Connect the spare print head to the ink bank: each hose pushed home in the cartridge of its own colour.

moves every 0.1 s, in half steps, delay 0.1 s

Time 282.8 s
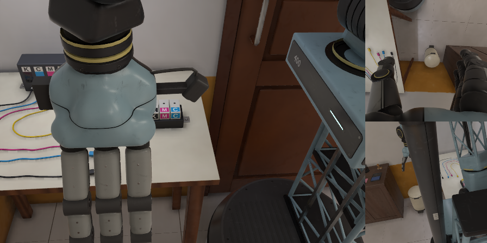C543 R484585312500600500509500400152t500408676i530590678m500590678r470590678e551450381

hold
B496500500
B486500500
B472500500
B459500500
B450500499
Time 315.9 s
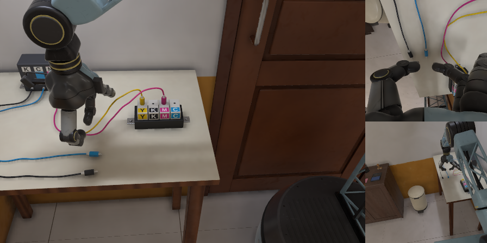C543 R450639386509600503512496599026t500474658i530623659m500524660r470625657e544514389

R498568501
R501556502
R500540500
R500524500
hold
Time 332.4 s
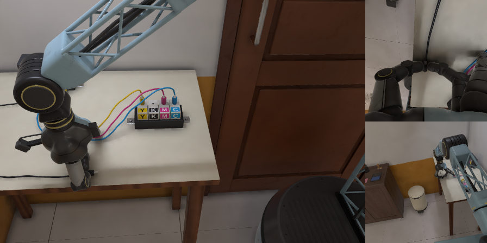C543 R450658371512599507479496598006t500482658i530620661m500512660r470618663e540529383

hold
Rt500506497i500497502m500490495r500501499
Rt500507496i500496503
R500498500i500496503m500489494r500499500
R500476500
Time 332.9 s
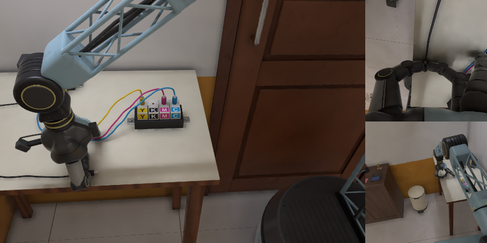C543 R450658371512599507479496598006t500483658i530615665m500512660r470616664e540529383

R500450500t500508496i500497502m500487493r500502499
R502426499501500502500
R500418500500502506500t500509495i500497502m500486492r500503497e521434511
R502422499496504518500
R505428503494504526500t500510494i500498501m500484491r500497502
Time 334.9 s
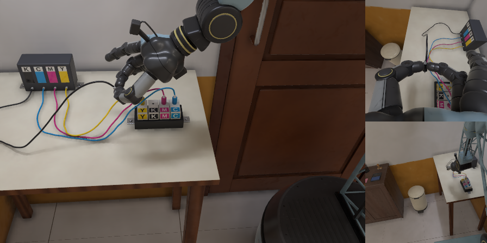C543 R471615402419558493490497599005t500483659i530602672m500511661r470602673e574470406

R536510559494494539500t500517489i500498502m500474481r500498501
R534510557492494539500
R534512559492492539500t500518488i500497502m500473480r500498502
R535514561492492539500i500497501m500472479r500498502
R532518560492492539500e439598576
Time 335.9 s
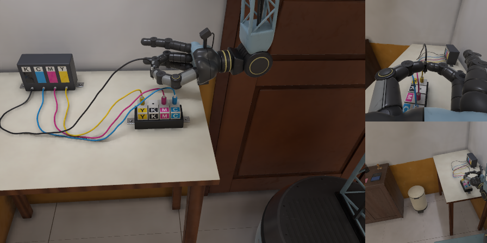C543 R488623429402504480480499598005t500483659i530596676m500511661r470596676e551506437

R500544492
R501536487
R500530484t500521486i500499500m500469477r500499500
R502528485
R501524489
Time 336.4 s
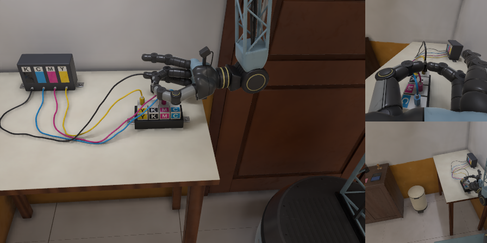C543 R488633426402503480480499598005t500483659i530595676m500511661r470595676e547517438

R501516496
R502508499500500500500
hold
hold
hold
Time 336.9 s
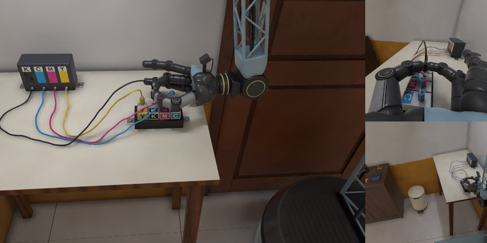C543 R488636425402503480480500598005t500483659i530594676m500511661r470595676e546519438

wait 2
R498502501
R499506502
R499508502
R499510502
R499512502e494512493
R500512500
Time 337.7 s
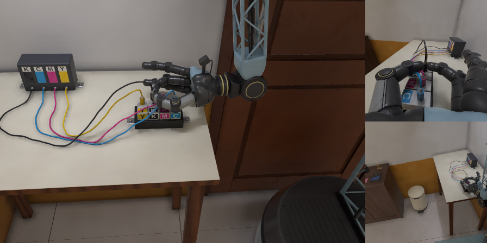C543 R488638425402503480480500598005t500483659i530594676m500511661r470595676e545521437

R500512500
R501510502
R501512502
R501512502
R501512502
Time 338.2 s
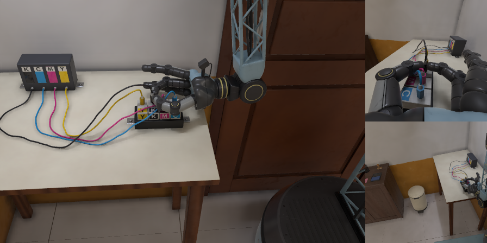C543 R488640425402503480480500598005t500483659i530594676m500511661r470595676e544523437

R501514502
R501514502
R502516501
R501514502
R501512502
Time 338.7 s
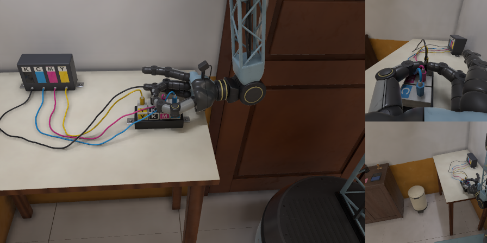C543 R488641425402503480480500598005t500483659i530594676m500511661r470595676e544525438

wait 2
R501510502t500520487i500502500m500470478r500501499
R501508502t500512492i500511495m500482487r500512494
R501506502t500500497i500517491m500500496r500523487
Rt500494499i500523485m500509499r500521487
Rt500493499i500521485m500511499r500516489
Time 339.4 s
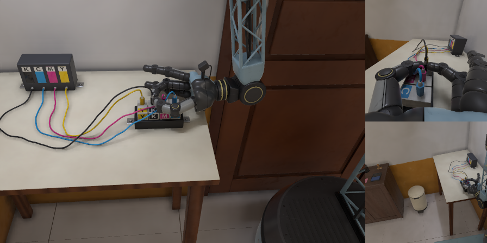C543 R488642425402503480480500598007t500482658i530611668m500513659r470614666e544524438

R500502500t500492501r500511491
Rt500494500m500504500
R500498500t500497500m500499500
R500484500t500495500m500502500
R500466500t500495500
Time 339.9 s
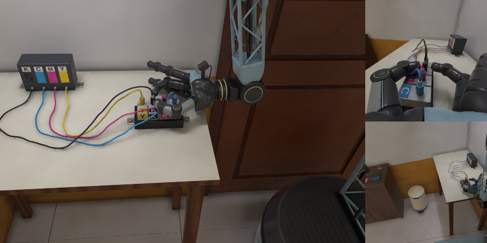C543 R488641425402504480480500598023t500475658i530625657m500521660r470625657e544523438

R500446500
R502432499500502500500t500499500
R500426500501504502500t500502500e527428485
R502428499501506502500e529432484
R511432503499506502500t500503500e530436490
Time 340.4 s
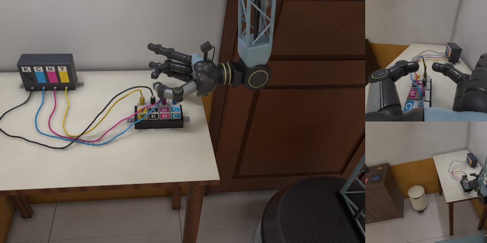C543 R488623425402503483483499599027t500473657i530625657m500523660r470625657e551506435

R524436512499506502500
R536444518501506502500
R545454521501506502500
R550462524499504504500
R548466525499504504500
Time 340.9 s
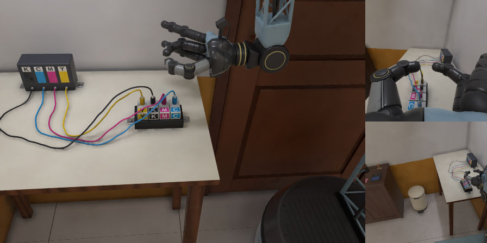C543 R498609430401501488488500599026t500475657i530625657m500523660r470625657e559493436

R540476520499504502500
R530482513
R514492507
hold
R500500500
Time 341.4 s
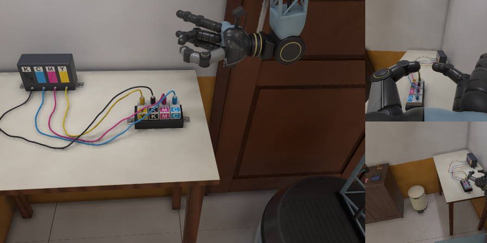C543 R505605433400500490490500600025t500475657i530625657m500524660r470625657e563490439

hold
hold
hold
hold
hold
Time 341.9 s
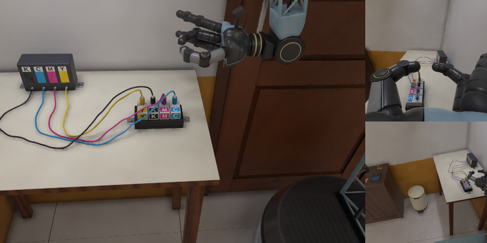C543 R505605433400500490490500600025t500475657i530625657m500524660r470625657e563490439

hold
hold
hold
hold
hold
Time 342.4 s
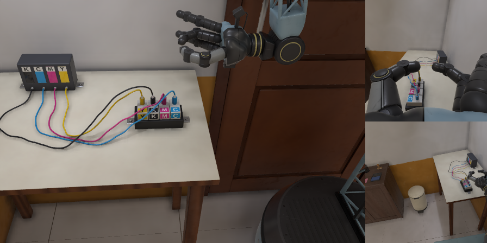C543 R505605433400500490490500600025t500475657i530625657m500524660r470625657e562490439

done
